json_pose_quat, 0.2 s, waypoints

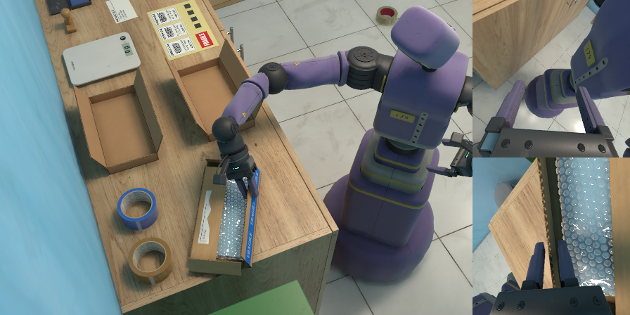R 481 -316 57, 34 49 -80, 27 -87 -41, 17. L 266 86 147, -30 -76 -58, -95 20 23, 68. Camera 1131 -19 1231, -51 -26 -82, -40 92 -4
{"right": {"position": [0.481, -0.316, 0.057], "rotation": [0.238, -0.945, -0.089, -0.205], "gripper": 0.017}, "left": {"position": [0.266, 0.086, 0.147], "rotation": [0.413, 0.599, -0.656, 0.201], "gripper": 0.068}}

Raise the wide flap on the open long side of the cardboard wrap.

{"right": {"position": [0.481, -0.317, 0.057], "rotation": [0.239, -0.945, -0.089, -0.204]}}
